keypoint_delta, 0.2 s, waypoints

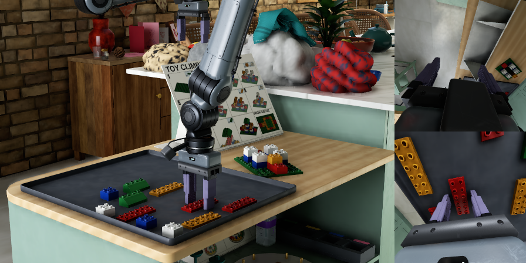R 3 522 1464, 0 100 0, -73 0 68, 49. L -15 214 2214, 0 100 0, 74 0 -68, 94. Base. Camera 540, 0 24 97, 100 0 0

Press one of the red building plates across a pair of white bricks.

R500501500500500500500500500 L500500500 B500500500
